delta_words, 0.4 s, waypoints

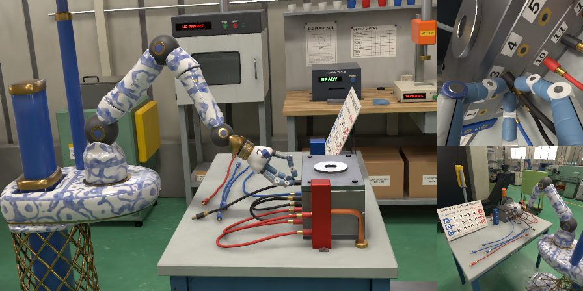R 187 561 1672, 82 56 -12, -56 83 8, 13, tips 0 -14 142, 13 8 145, -12 6 144. Base. Camera 1525, -2 26 97, 100 6 0

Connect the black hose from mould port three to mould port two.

R left 65 up 38 away 5 tipaway 13 cw 12 tipleft 3 open 32t500483505i514508501m485510503 B500500500
